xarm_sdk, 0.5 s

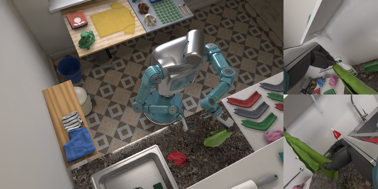R 524 -100 1076, 65 76 -4, 76 -64 3, 41, tips 15 19 124, 21 75 126, 4 75 126. L 623 -19 1295, 48 24 -84, -75 -38 -54, 0, tips 13 -48 122, 21 -43 123, 4 -51 126. Base. Camera 673 -656 2539, -35 19 -92, 42 91 3
right.set_servo_cartesian([523.9, -99.9, 1076.2, 147.0, -87.0, 82.8])
right.set_gripper_position(366)
right.move_thumb(14.8, 18.7, 124.2)
right.move_index(20.7, 74.9, 125.7)
right.move_middle(4.1, 75.3, 125.6)
left.set_servo_cartesian([623.4, -18.8, 1295.2, -147.3, -0.2, -63.3])
left.set_gripper_position(0)
left.move_thumb(12.5, -48.3, 122.2)
left.move_index(20.8, -43.3, 123.0)
left.move_middle(4.0, -50.8, 125.9)
base.move(0.0, 0.0, 0.0)

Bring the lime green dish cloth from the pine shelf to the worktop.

right.set_servo_cartesian([524.6, -90.8, 1074.6, -77.8, -89.8, -54.1])
right.move_thumb(14.7, 18.8, 124.7)
right.move_index(20.6, 75.1, 125.8)
right.move_middle(4.1, 75.5, 125.7)
left.set_servo_cartesian([625.7, -18.2, 1292.6, -147.9, -0.1, -61.8])
left.move_thumb(22.3, -87.8, 94.2)
left.move_index(16.7, -16.9, 104.8)
left.move_middle(5.2, -32.6, 114.6)
base.move(-0.1, 0.0, 0.0)
